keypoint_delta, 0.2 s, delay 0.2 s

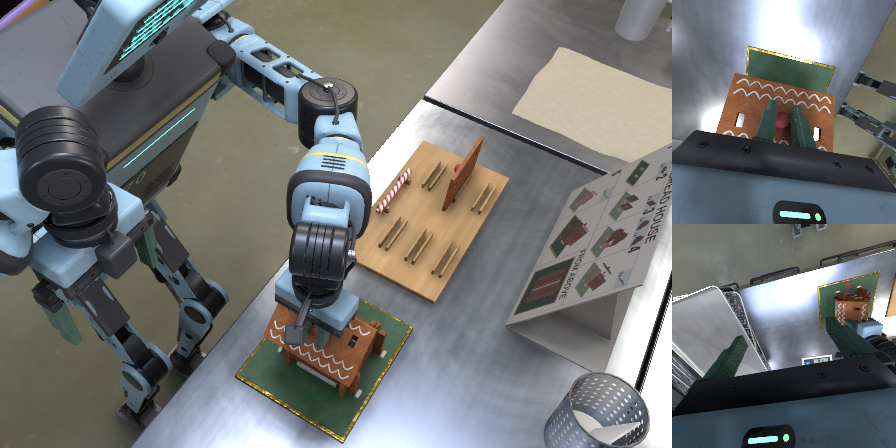R -211 618 402, 1 100 0, 52 0 86, 110. L 24 861 498, 1 100 0, -85 1 53, 20. Base. Camera 1045, 5 77 64, 100 -7 0

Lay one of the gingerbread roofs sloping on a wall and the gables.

R500500500 L504549507505500496495500503 B500500500
